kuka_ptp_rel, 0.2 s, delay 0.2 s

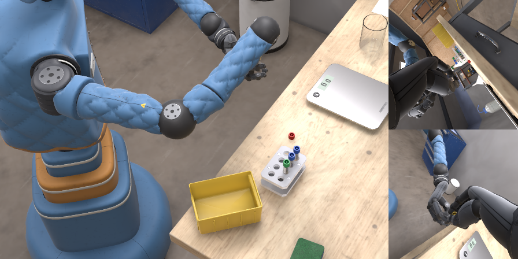R joints 98 36 -74 75 110 -78 -42, 595 -160 143, 1 0 -100, 16 99 1, 4, tips 16 36 123, 24 53 123, 6 61 123, -14 43 56. L joints 75 15 -84 82 29 4 -51, 620 -148 80, 85 -53 0, 53 85 0, 0, tips 24 -47 120, 25 -61 123, 6 -32 88, -14 -65 123. Torso joints 305. Camera 314 -1375 1409, 5 62 -78, 98 -17 -7

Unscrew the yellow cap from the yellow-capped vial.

R: PTP_REL {A1 -0.73, A2 -0.13, A3 0.34, A4 -3.02, A5 0.02, A6 -0.81, A7 -3.03}
R: GRIP(0.0)
L: PTP_REL {A1 0.36, A2 -3.28, A3 -0.96, A4 -4.97, A5 -0.20, A6 1.87, A7 0.51}
L: GRIP(0.2)
